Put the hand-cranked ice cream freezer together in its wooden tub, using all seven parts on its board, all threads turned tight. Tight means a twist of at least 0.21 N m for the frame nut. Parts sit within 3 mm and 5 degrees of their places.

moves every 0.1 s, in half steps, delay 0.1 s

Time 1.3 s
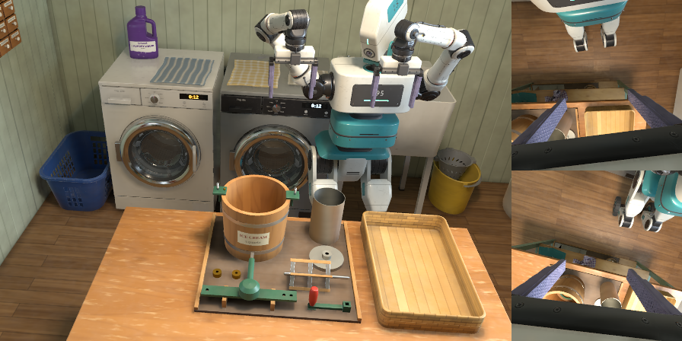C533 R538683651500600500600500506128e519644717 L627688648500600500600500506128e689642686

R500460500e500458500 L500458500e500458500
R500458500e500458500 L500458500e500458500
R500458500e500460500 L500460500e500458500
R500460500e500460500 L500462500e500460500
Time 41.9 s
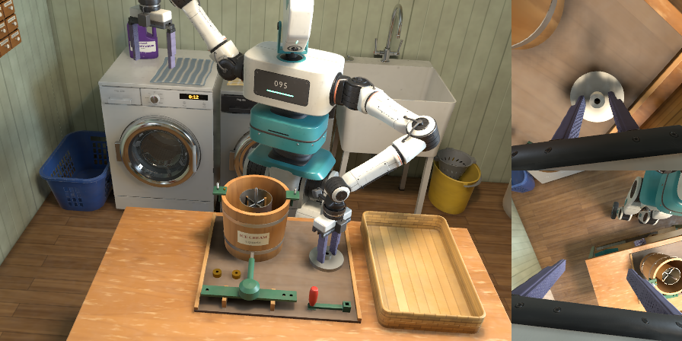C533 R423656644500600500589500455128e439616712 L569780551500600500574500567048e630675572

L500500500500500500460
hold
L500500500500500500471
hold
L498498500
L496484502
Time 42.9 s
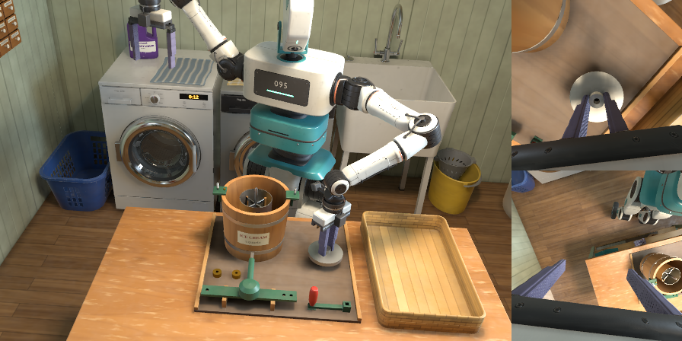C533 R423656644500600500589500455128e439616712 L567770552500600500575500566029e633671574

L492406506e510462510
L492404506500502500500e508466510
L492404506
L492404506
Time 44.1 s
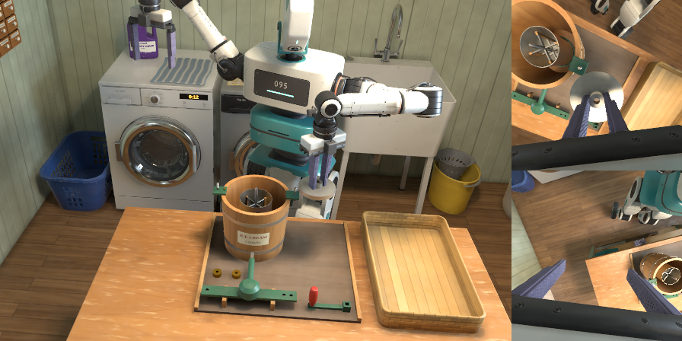C533 R423656644500600500589500455128e439617712 L551715562500600500590500543029e623649574

L465500521500514500500
L484500510
hold
L500500500500500502500
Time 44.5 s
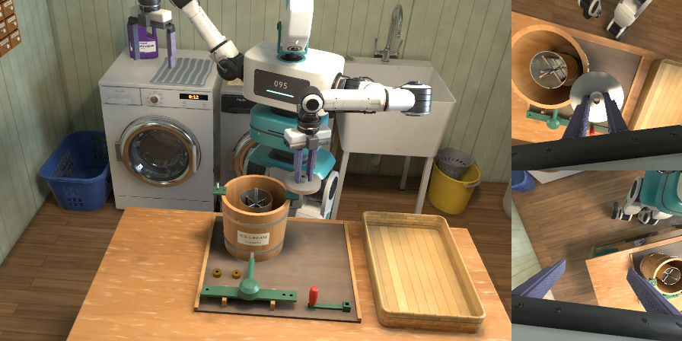C533 R423656644500600500589500455128e439617712 L545716566501600500594499534029e619649573

hold
B500500499
B500500490
B500500474
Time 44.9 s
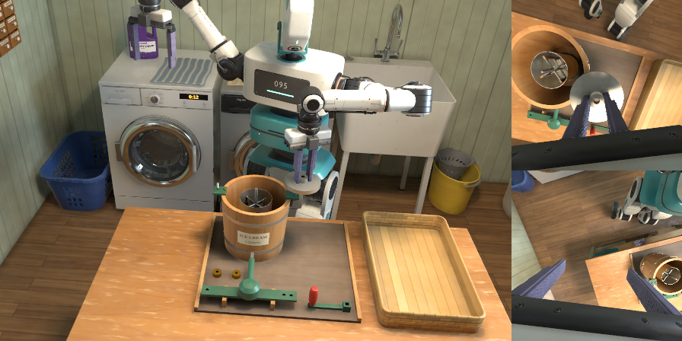C533 R423656645500600500589500455128e439617713 L544716566500600500594500533029e618649572

R498500502 L498498500 B500500458
R498500504 L496498500 B500500445
B500500438
R500500502 B500500438
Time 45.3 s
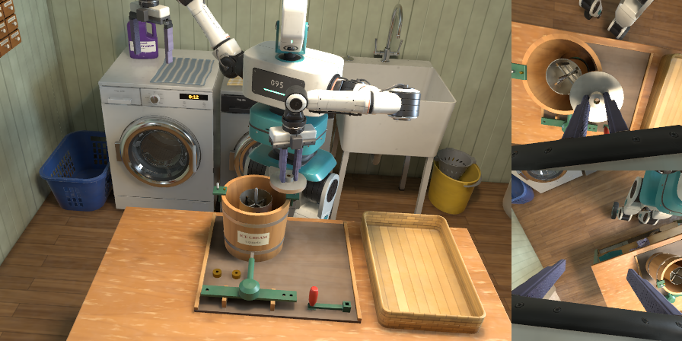C533 R419656662500600500582500443128e446617730 L528715567500600500598500520029e600649562

B500500444
L500500500 B500500454
B500500469
R501500498 L502500499 B500500487
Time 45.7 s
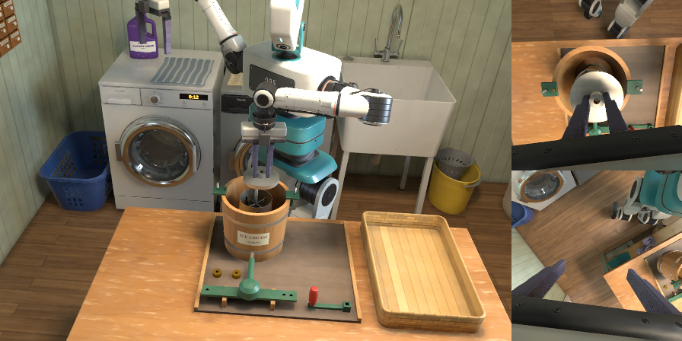C533 R418656683500600500572500430128e454617744 L510715571500600500600500504029e582649555

R501500496 L504500499
hold
hold
hold
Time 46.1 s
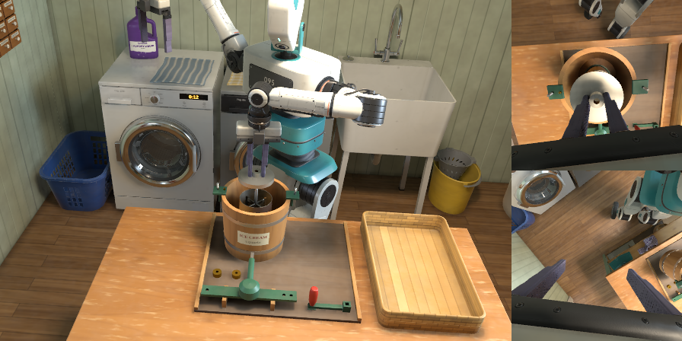C533 R418656684500600500571500430128e454617744 L509716571500600500600500503029e583649555

L500516500
L502532499
L504536501
L502532501
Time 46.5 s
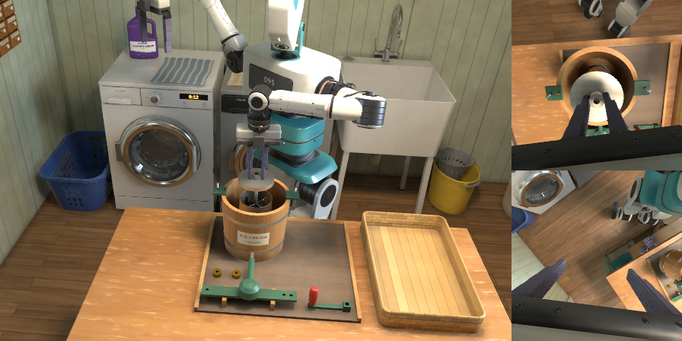C533 R418656684500600500571500430128e454617744 L509720571500600500600500503029e583651554

L500526500
L500526500
L500532500
L500538500
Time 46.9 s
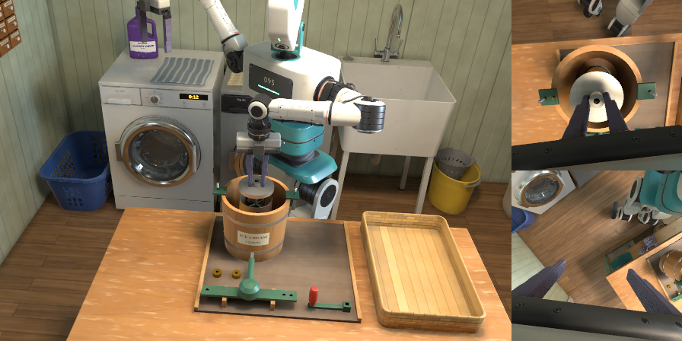C533 R418656684500600500571500430128e454617744 L509727572500600500600500502029e582654553

L499536498
L499532498
L500528500e498506499
L500526500e496504499
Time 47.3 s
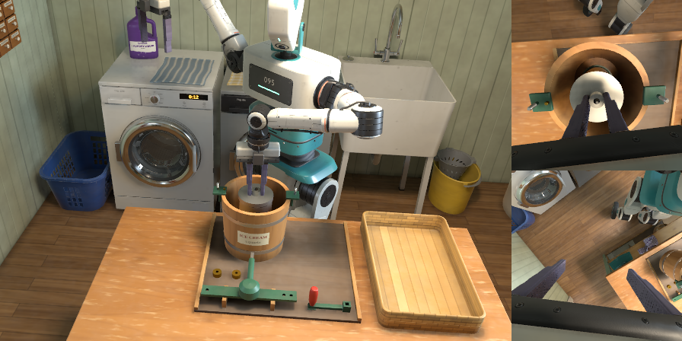C533 R418656684500600500571500430128e454617744 L509735571500600500600500503029e581657553

L500526500
L501528502
L501528502
hold
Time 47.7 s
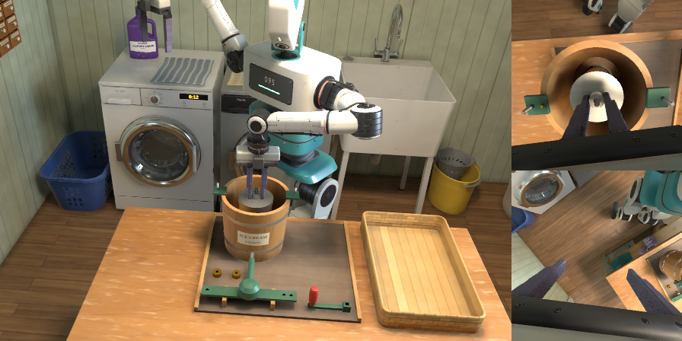C533 R419656684500600500571500430128e454616744 L510736571500600499600500503029e581657552

hold
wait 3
L501516502502500499540
L501504502502500499540
L501502502500500500540
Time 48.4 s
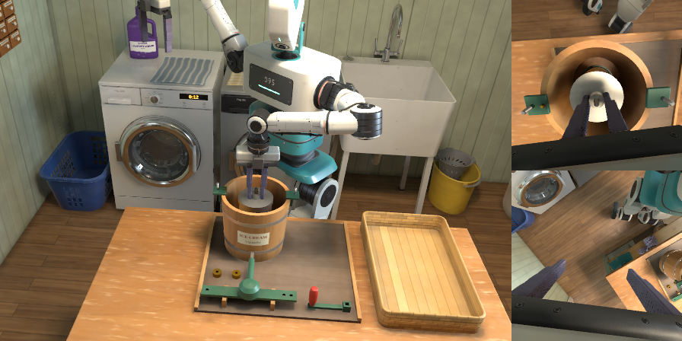C533 R418657684500600500571500430128e454617744 L510736571500600500600500503029e581657552

L499502502500500500540
L498502501500500500540
L501500498500500500535
L502490487
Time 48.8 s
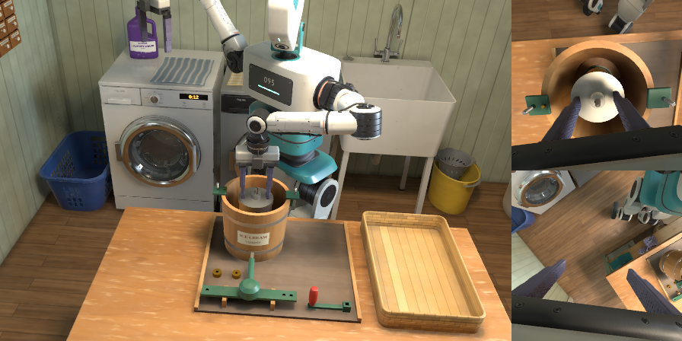C533 R418656684500600500571500430128e454617744 L509736571500600500600500503069e581657552

L500478471
L496462453
L496452437
L495458422500502500500
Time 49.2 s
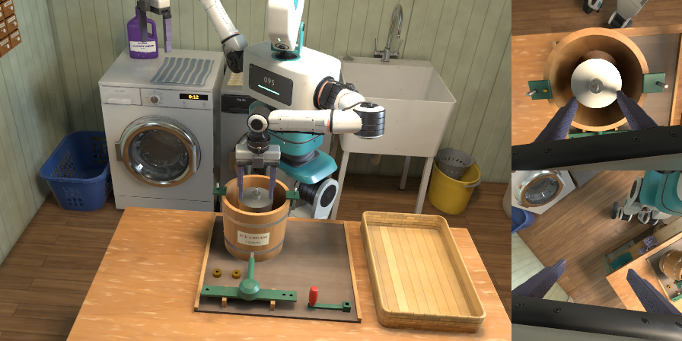C533 R418656684500600500571500430128e454617744 L509729561500600500600500503082e583656553

L494474412500504500500e499492502
L496500409500504500500e491502498
L493522408498506501500
L494542412498506499500
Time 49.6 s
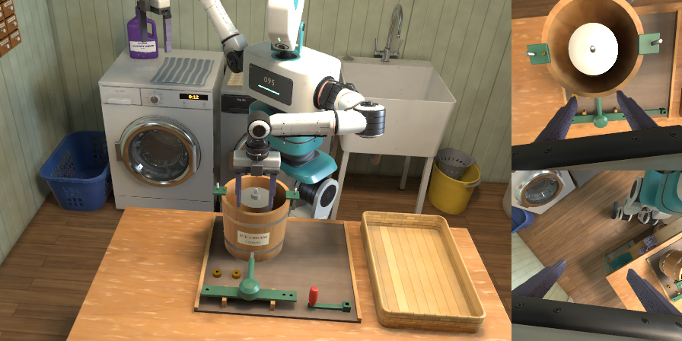C533 R418656684500600500571500430128e454616744 L508728541500600501600500499082e582657552

L496552418498504499500
L496560424498502501500
L495566426498502501500
L495568428498504501500
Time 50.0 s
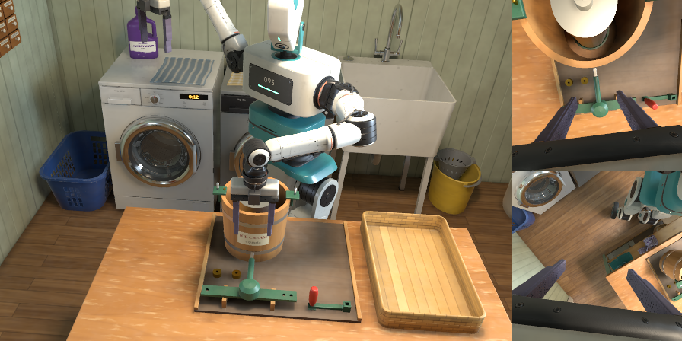C533 R418656684500600500571500430128e454616744 L507740524500600501600500496082e576664551

L494568431
L493564435
L495558443498502501500
L496544457
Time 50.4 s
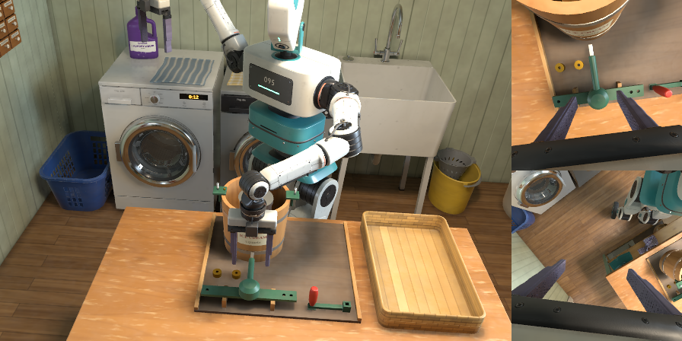C533 R418656684500600500571500430128e454616744 L506754509500600501600500494082e566673551

L496530472
L497514484
hold
L498500501
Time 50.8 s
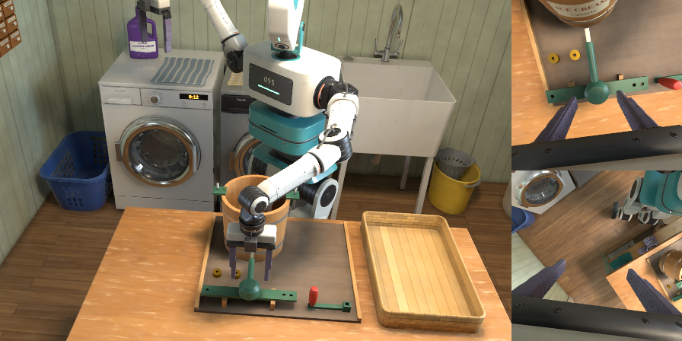C533 R418656684500600500571500430128e454616744 L506758505500600500600500494082e563676552

hold
L500504500
L500520500
L500538500
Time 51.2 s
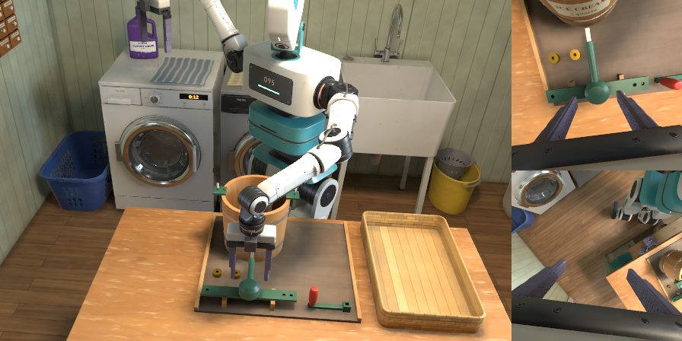C533 R418656684500600500571500430128e454616744 L506760505500600500600500494082e562677552

L500550500
L499552498
L500546500
L498538501
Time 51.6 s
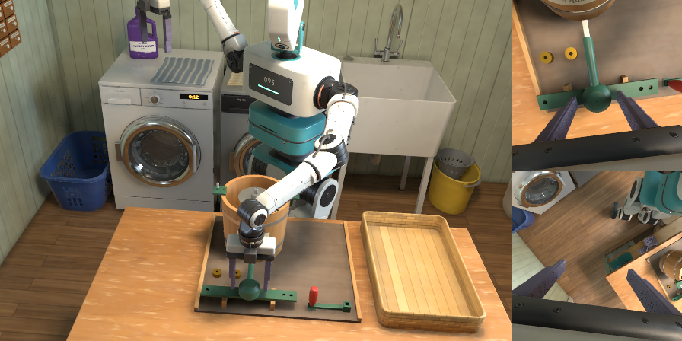C533 R418656684500600500571500430128e454616744 L506771505500600500600500494082e560682553

L500520500
L500506500
hold
hold
L500500500500500500460
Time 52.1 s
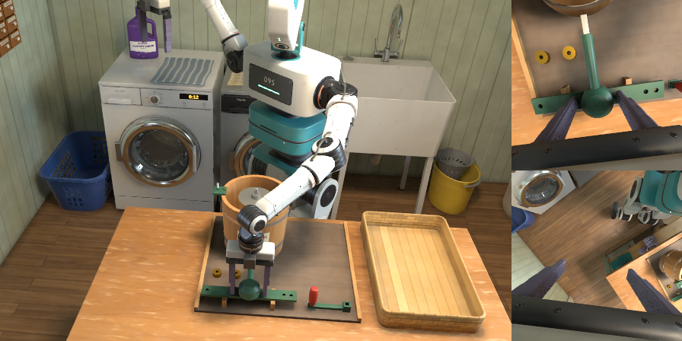C533 R418656684500600500571500430128e454616744 L506774505500600500600500494082e559684553

L500500500500500500460
L500500500500500500460
hold
L500500500500500500460
L498500501500500500490
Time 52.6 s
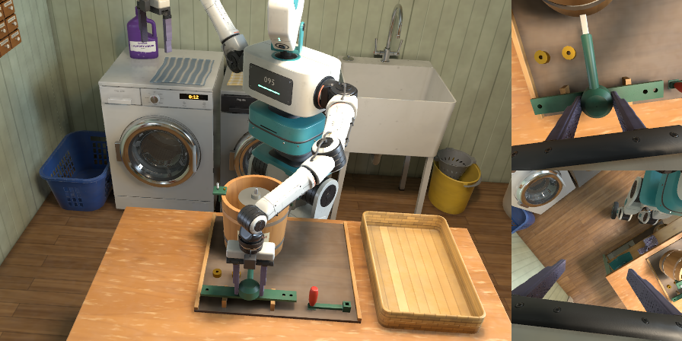C533 R418656684500600500571500430128e454616744 L506774505500600500600500494060e559684553

L499496498500500500490
L498482494500496500490
L499460490500488500500
L498428492499468502500
L499406498501446502500e517446493
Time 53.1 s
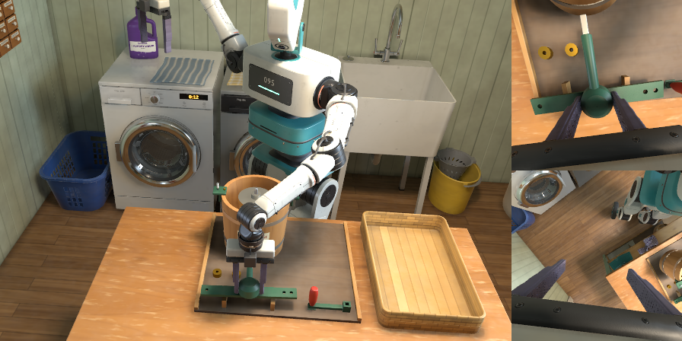C533 R418656684500600500571500430128e454616744 L506767504500600499600500507060e560680552

Re500500500 L501390502501434502500e511440497
L499388504500428500500e514444498
L500392506500424500500e511448501
L500396506501424502500e507446504
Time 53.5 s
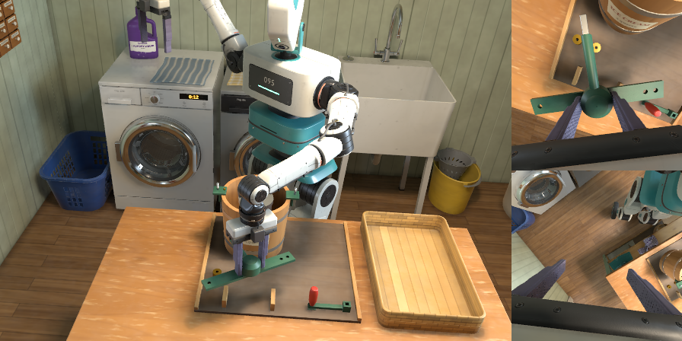C533 R418656684500600500571500430128e454617744 L506744504500600499581500559060e563668552

L500400513501424502500
L500408521501422502500
L501418531501422502500
L503428539501422502500
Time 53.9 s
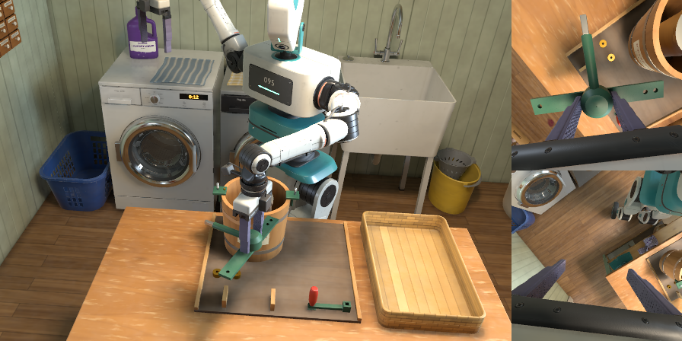C533 R418656684500600500571500430128e454617744 L506725509500600499533501594060e567658553

L504440549500422500500
L503452558502422499500
L504464568502422501500e535470506
L504472576501422502500e538470507
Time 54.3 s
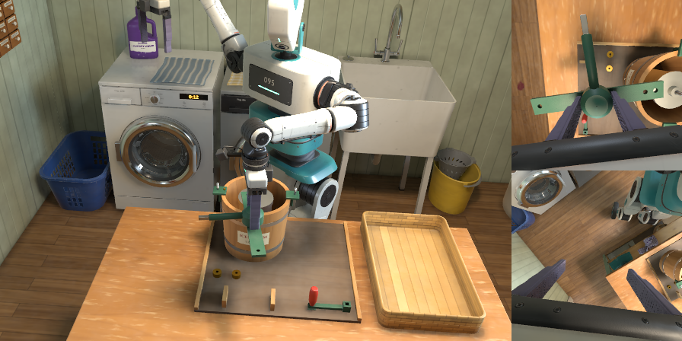C533 R418656684500600500571500430128e454616744 L507715521500600500473500596060e574650554

L505480586501422502500e540474509
L505488593501422502500e534478509
L506494596502422499500e528480508
L507498598502422499500e522478510
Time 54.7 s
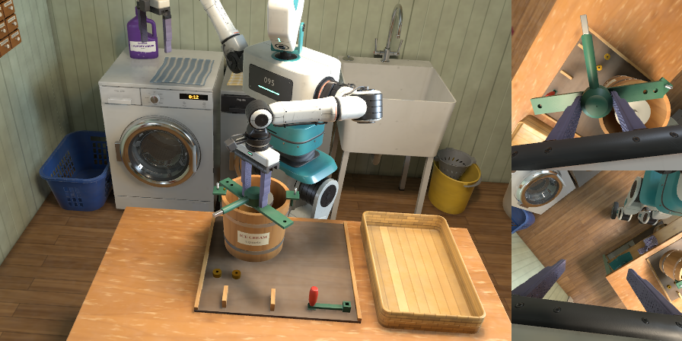C533 R418656684500600500571500430128e454617744 L508713541500600500423500563060e582645556

L505500599501426502500e518476511
L505504599501432502500e512478511
L504514591500446500500e502484508
L503524580502460499500e493488506
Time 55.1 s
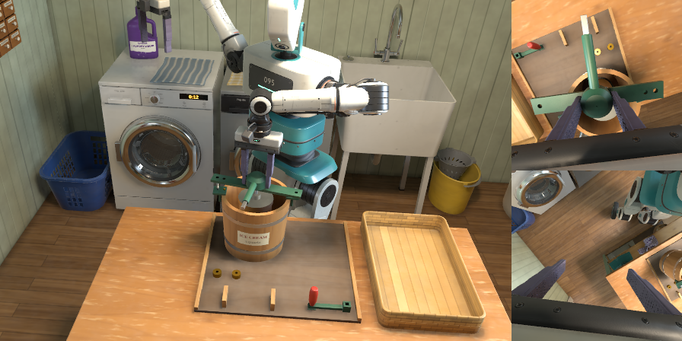C533 R418656684500600500571500430128e454617744 L509716562500600499401500517060e584641558

L503522560502476499500e493492504
L503514539500490500500e492496502
L499504517e496498501
L499498504e498498501
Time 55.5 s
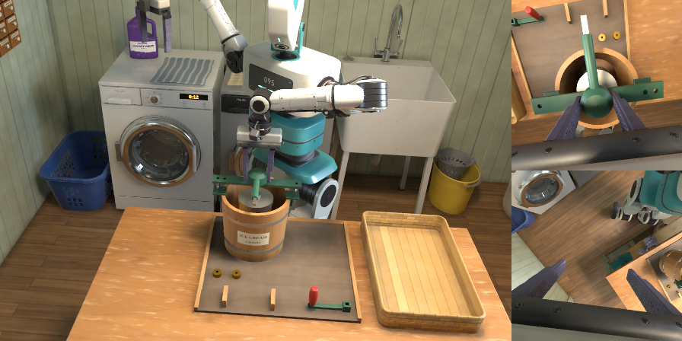C533 R418656684500600500571500430128e454617744 L510721572500600500400500506060e583640559

Le500498500
hold
hold
L499500502496498501500
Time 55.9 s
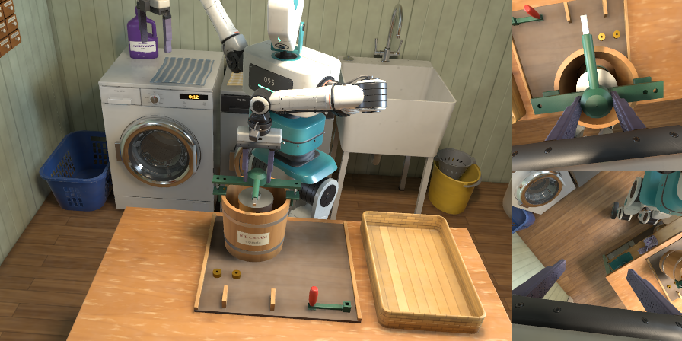C533 R418656684500600500571500430128e454616744 L510721572500600500400500506060e583640559

L499508502494498500500
L500512500
L500514500
L500516500
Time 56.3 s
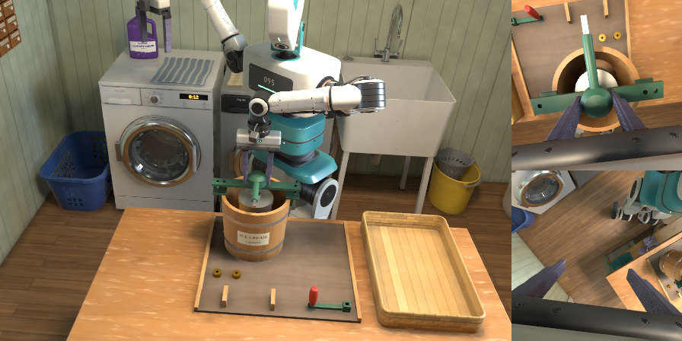C533 R418656684500600500571500430128e454616744 L510724572500600498400500505060e582641558

L500516500
L501516502
L501514502
L500506500
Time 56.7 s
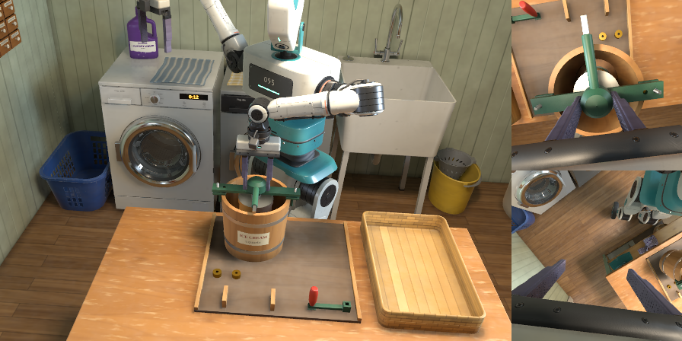C533 R418656684500600500571500430128e454616744 L510729572500600498400500505060e581642558

hold
hold
hold
L500504500500500500512
hold
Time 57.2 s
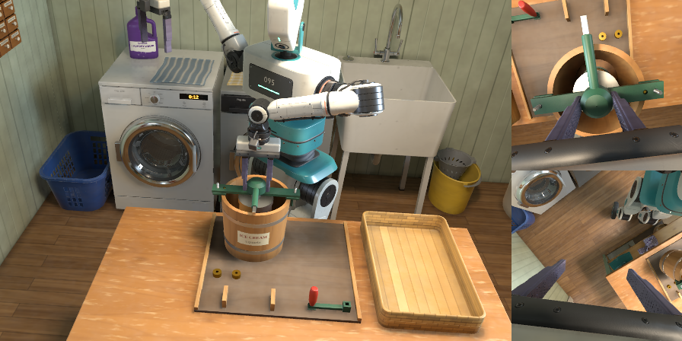C533 R418656684500600500571500430128e454616744 L510729572500600498400500505060e581642557

hold
hold
L500498492
L497488478
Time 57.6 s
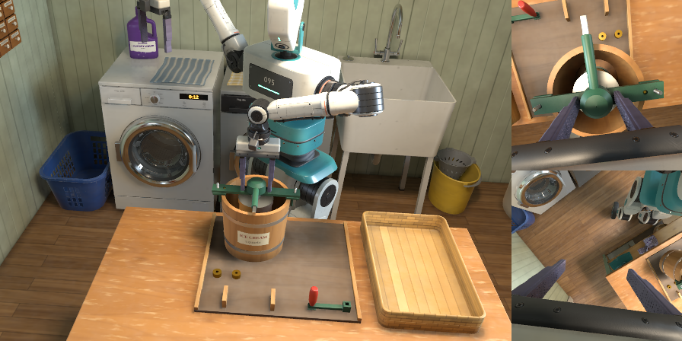C533 R418656684500600500571500430128e454616744 L509729571500600498400500505072e581643557

L494472460
L491456442
L487450431504500501500e501494504
L481452424512500498500
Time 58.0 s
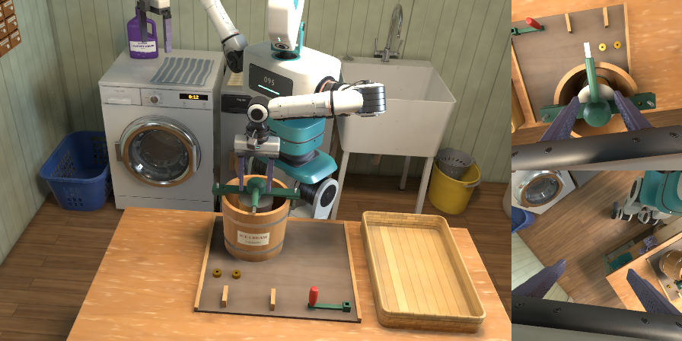C533 R418656684500600500571500430128e454617744 L507721559500600499400500505072e582642558

L474462420514500498500
L466474416512500498500
L463486413508500500500
L463498411506500500500
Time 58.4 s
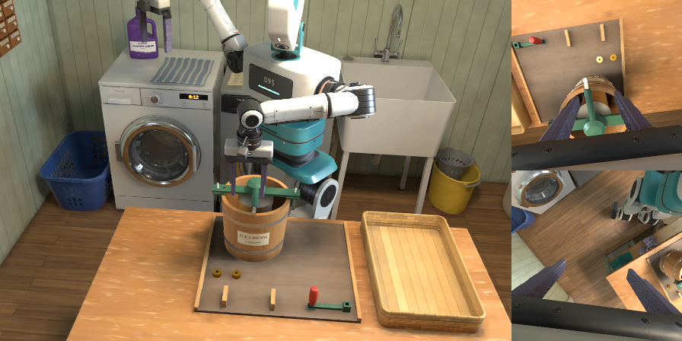C533 R418656684500600500571500430128e454617744 L501714541501600510400500505072e572645557

L466524422504500501500
L473558439502500501500
L483582459
L492596481500500500500
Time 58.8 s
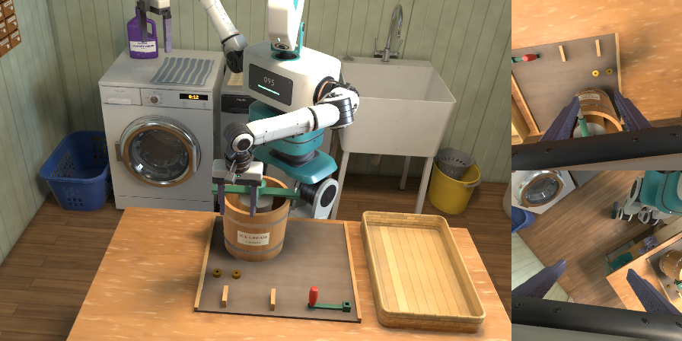C533 R418656684500600500571500430128e454617744 L495725527501599514400500506072e559654556

L499600496
L500600506e502532493
L503598511
L504598513
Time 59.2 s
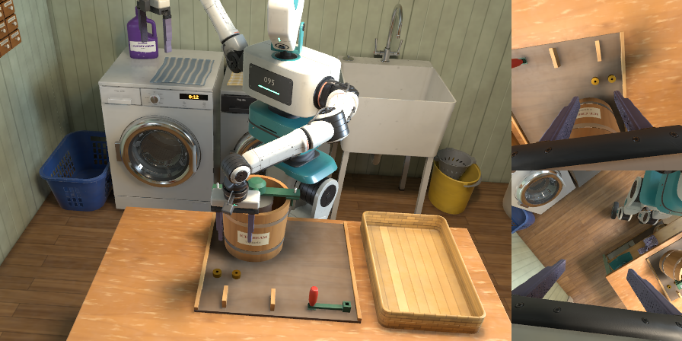C533 R418656684500600500571500430128e454616744 L495747528501599514400500506072e558663554

L503596511
L505590509
L502572508
L502550506
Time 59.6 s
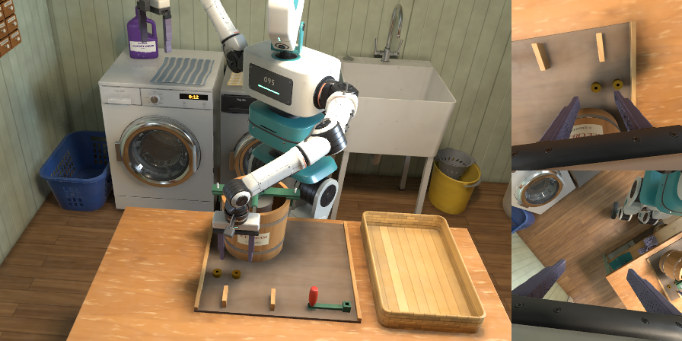C533 R418656684500600500571500430128e454616744 L496767530501599514400500506072e557673553

L501530504
L501512502
hold
hold
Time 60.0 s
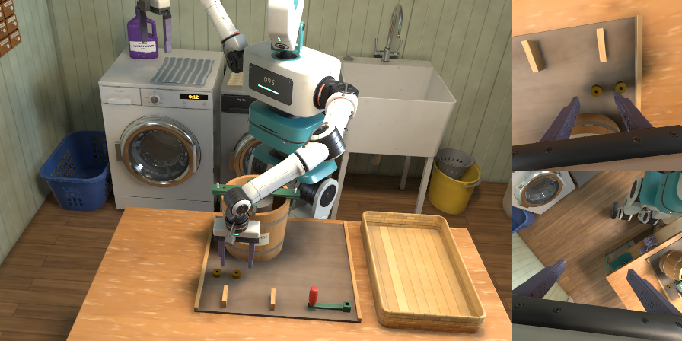C533 R418656684500600500571500430128e454616744 L496771531501599514400500506072e557675553

hold
L500500500500500500470
hold
hold
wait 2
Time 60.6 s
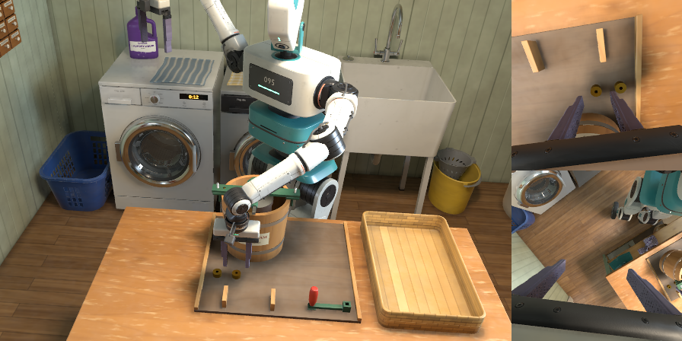C533 R418656684500600500571500430128e454616744 L496771531501599514400500506042e557675553

hold
L500502500
L500514500
L500528500
L500538500
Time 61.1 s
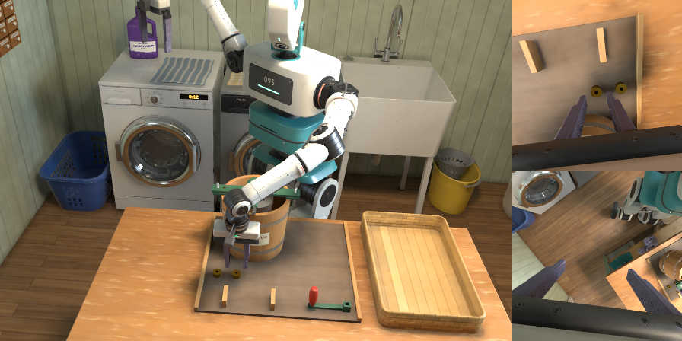C533 R418656684500600500571500430128e454616744 L496774531501599514400500506042e556676554

L500542500
L501538502
L500530500
L500516500
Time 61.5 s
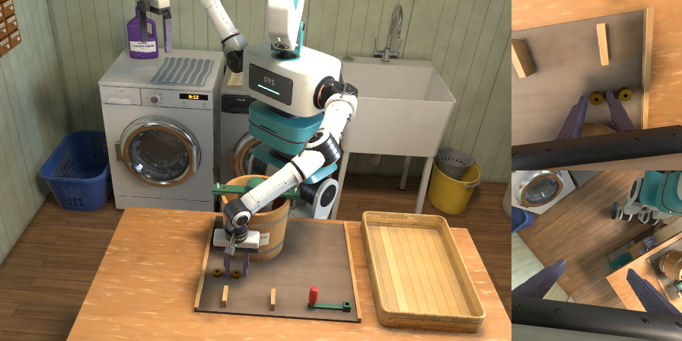C533 R418656684500600500571500430128e454616744 L496782531501599514400500506042e554682554

hold
hold
L500500500500500500460
L500500500500500500460
L501500502500500500460
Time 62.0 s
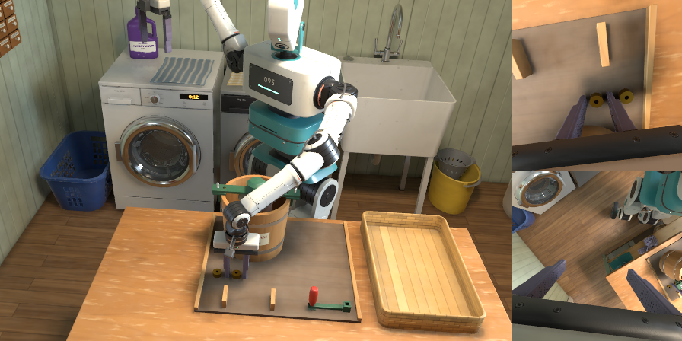C533 R418656684500600500571500430128e454616744 L496783531501599514400500506039e554682555

L500500500500500500461
hold
hold
L500496500
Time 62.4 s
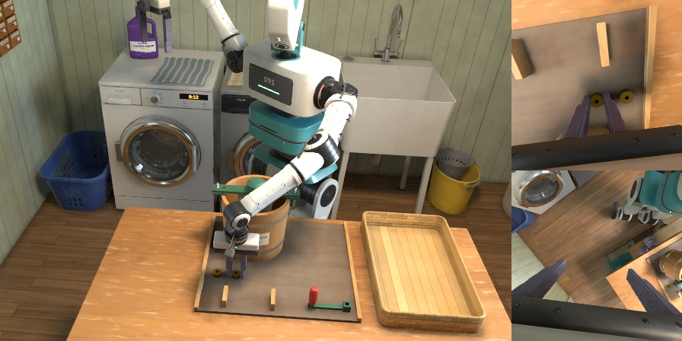C533 R418656684500600500571500430128e454616744 L496783531501599514400500506027e554682555

L498482501500502500500
L496462499500504500500
L493438496500508500500
L493418496500512500500
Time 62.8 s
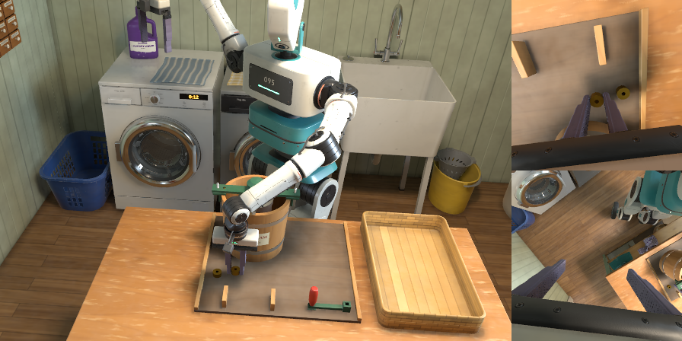C533 R418656684500600500571500430128e454616744 L495775531501599514400500509027e555678554

L491406497500514500500
L491402498500516500500
L489404505500518500500e497448505
L487404512502520499500
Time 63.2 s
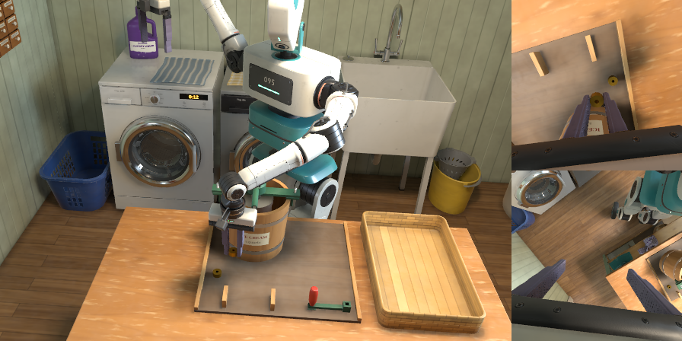C533 R418656684500600500571500430128e454617744 L493753531502599513402499521027e556666554

L487408527501520498500
L485414540499518498500
L483422553500518500500
L482428564502518499500
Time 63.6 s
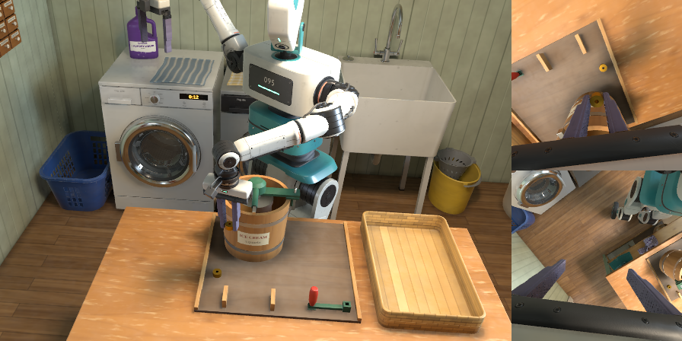C533 R418656684500600500571500430128e454617744 L489734539505599512407500536027e556656556

L482436572502518499500
L479444577500518500500
L479450582500516500500
L477458584502516499500e481468520
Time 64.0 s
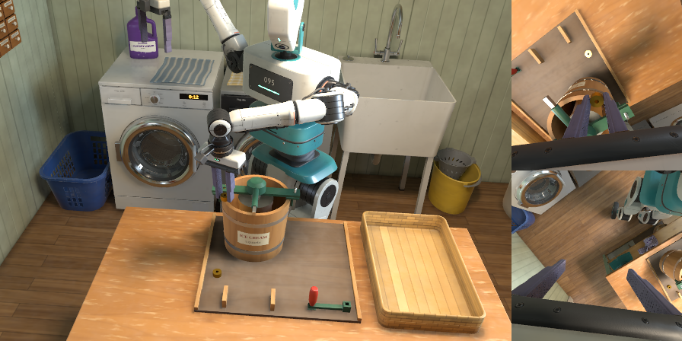C533 R418656684500600500571500430128e454617744 L485721556506599511412500548027e555648559

L476480580502512499500e477476520
L478504571502508499500
L482516551502506499500
L486520531
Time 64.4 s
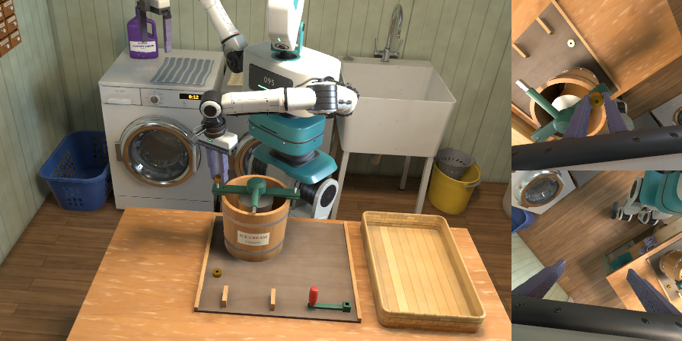C533 R418656684500600500571500430128e454617744 L480720571508599511416501555027e549645563

L494512514
L499504504
L500500500
hold
